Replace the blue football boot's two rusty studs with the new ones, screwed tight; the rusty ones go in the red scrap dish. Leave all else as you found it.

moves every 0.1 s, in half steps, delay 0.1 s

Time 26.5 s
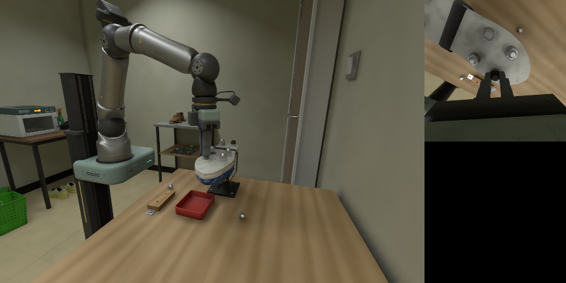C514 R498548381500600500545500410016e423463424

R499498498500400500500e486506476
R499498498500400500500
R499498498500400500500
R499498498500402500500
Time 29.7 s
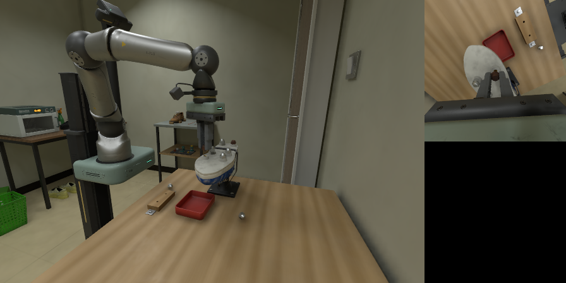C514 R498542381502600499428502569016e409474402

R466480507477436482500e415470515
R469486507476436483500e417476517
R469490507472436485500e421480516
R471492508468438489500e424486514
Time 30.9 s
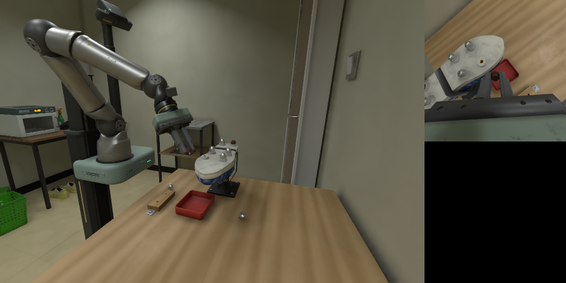C514 R486548384550578462427514433016e375465410

R500596500478480501500e520560427
R500600500e522580413
R501582502e519572430
R500558500
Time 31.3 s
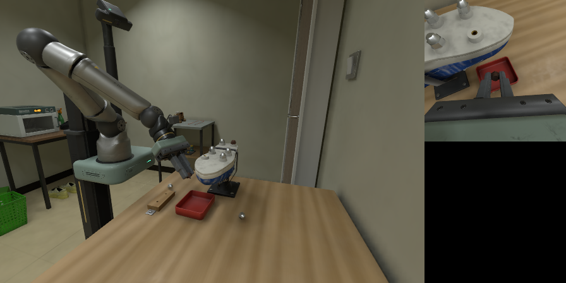C514 R486569384556571458440501420016e379476396

R500530500498500501500
R500508500
hold
hold
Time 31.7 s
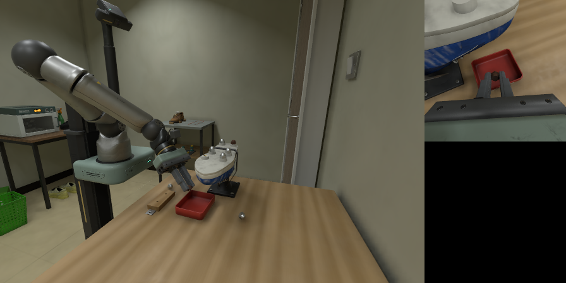C514 R486577384556571458440500420016e381483390

hold
hold
R500500497
hold
hold
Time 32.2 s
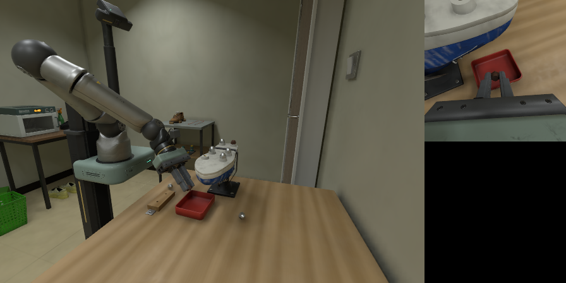C514 R486577384556571458440500420016e381483390

hold
R508510484
R518520470
R518528470
R512528479
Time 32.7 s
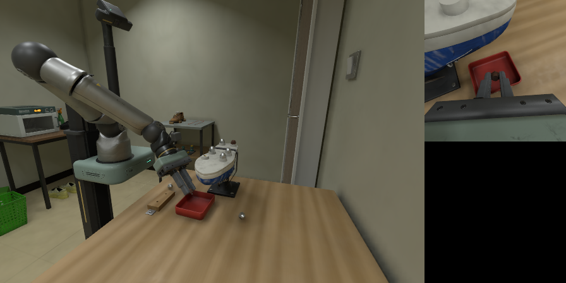C514 R488579380556571458440500420016e383485388

R508528487
R505524494
R502520496
R500514497
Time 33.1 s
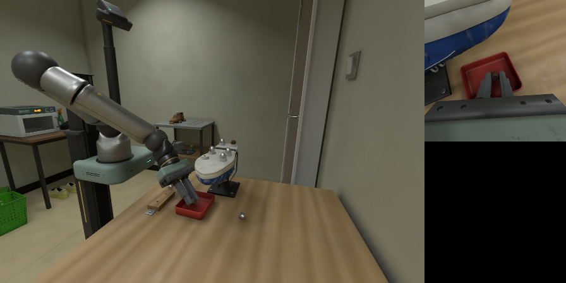C514 R490585377556571458440500420016e385491384

R500508500
R500504500500500500514
hold
hold
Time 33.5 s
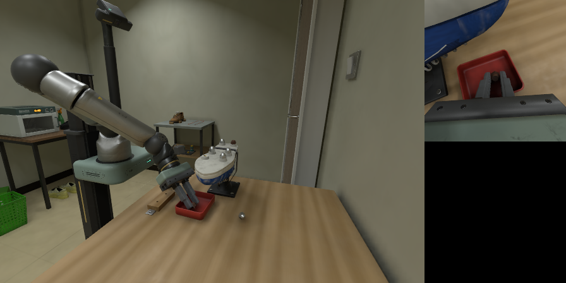C514 R490587377556571458440500420031e386493383

hold
hold
hold
R493474505e486482512
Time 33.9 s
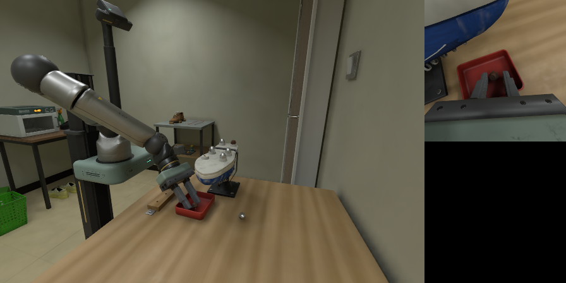C514 R490587377556571458440500420030e386493383

R485448510
R474436518
R470430524
R482410515e468414576
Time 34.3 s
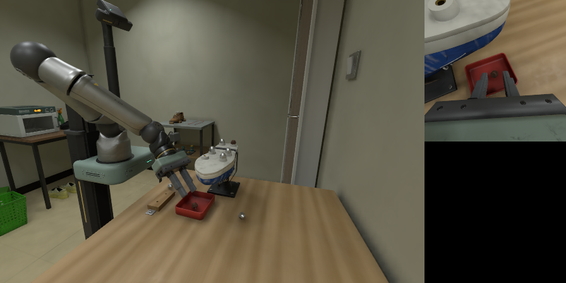C514 R486576380556571458440500420030e381485389

R496392505e477404597
R503392498505502504500e491408609
R508400497509504506500e483448570
R517402493517506510500e470506496
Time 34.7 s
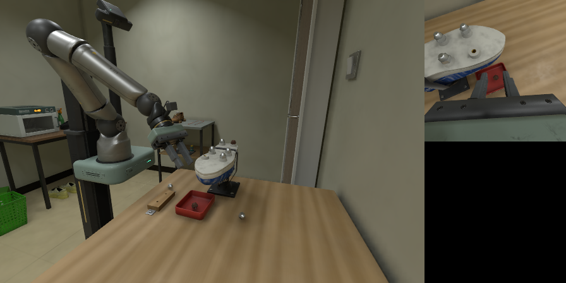C514 R485554381554573458439500421030e376465410

R522396489526508516500e483534455
R542418487533510523500e537540445
R571460479536512526500e600544437
R590494471535512529500e637552441
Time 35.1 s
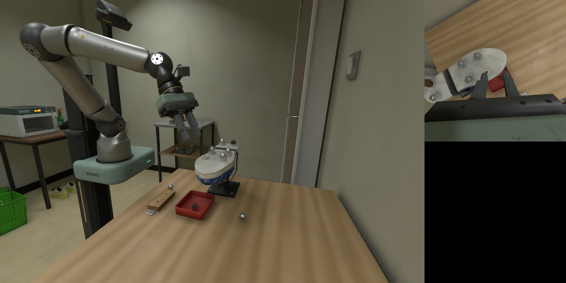C514 R492534378541586471433508426030e376469405

R589504469532514529500e650558456
R584504470530514528500e652558479
R574508473526514526500
R561512479521512522500
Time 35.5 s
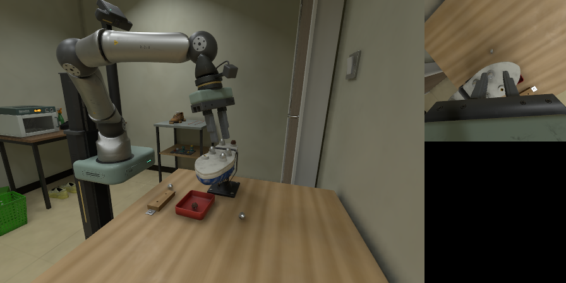C514 R511535371519598492424510435030e408481395

R554512479518510519500
R549526480517510520500
R537564486519512523500
R523600491519514523500
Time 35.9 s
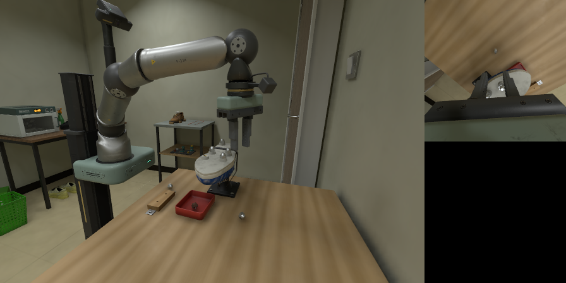C514 R523540368503600507418506443030e436496398

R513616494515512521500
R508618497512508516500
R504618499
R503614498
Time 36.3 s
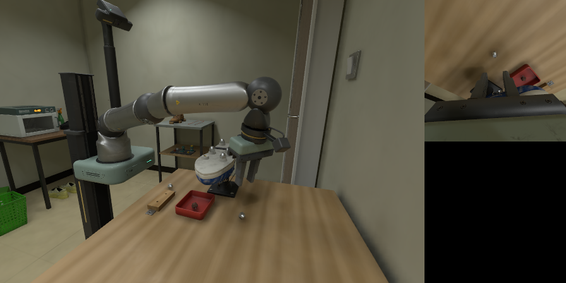C514 R525566367489598519414500449030e454517403

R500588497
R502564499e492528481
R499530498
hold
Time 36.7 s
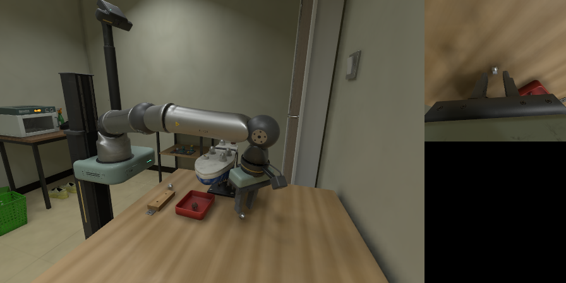C514 R525584367489598518414500449030e452524398

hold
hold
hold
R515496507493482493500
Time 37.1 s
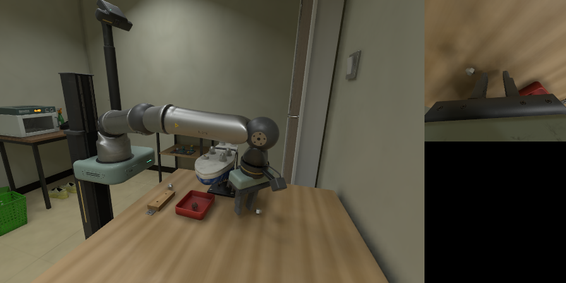C514 R525584367490598518414500449030e451525397

R532492514484464484500
R544492521476452480500
R549498522473448480500
R541504520478456483500
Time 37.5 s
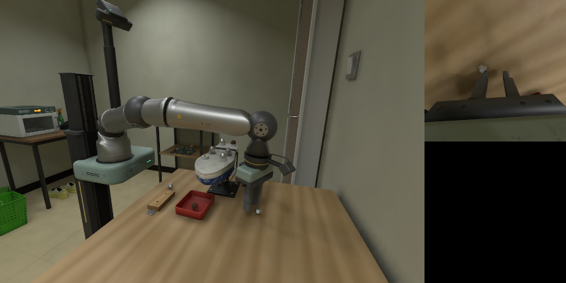C514 R533583370498600503432500427030e449519397

R528508512485470489500
R513508505492484496500
R504502502497494500500
hold
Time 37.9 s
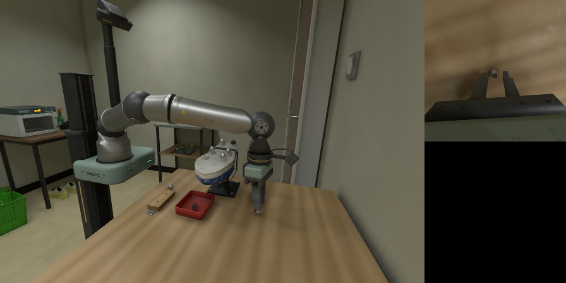C514 R538584372504600493447497415030e448516397

hold
R500516500
R501530502
R501532502e500522493
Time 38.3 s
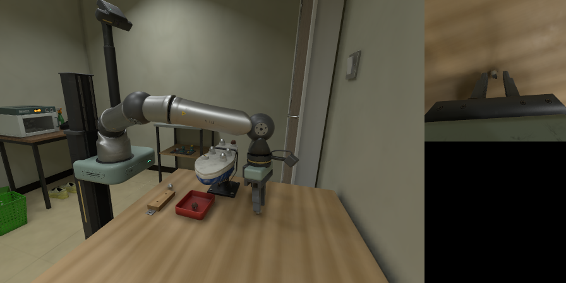C514 R538586372505600493448496415030e448516397

R500522500e498516494
R499512498
hold
hold
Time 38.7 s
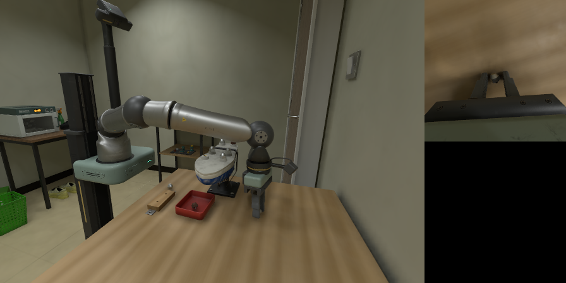C514 R538590372505600493447497415030e448519396

R500500500500498500470
hold
hold
hold
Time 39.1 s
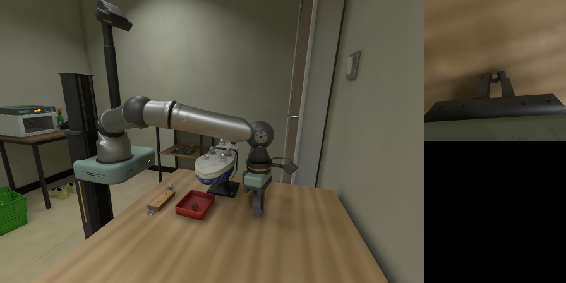C514 R538590372505600493448497414019e448519396

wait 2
R500464500502514499500
R499426498502530499500
R495402496503550498500
R491400491506568498500
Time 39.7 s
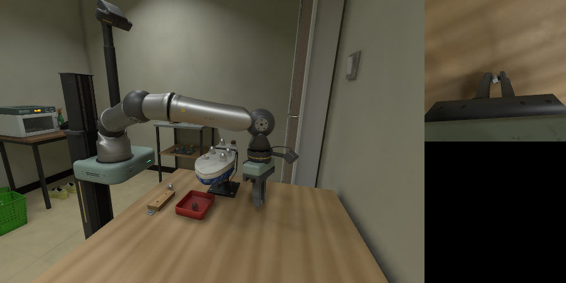C514 R538579372505600493435498424019e448515397

R482404485507576500500
R476420480507576500500e493474507
R464450467504576499500
R452476456506578501500
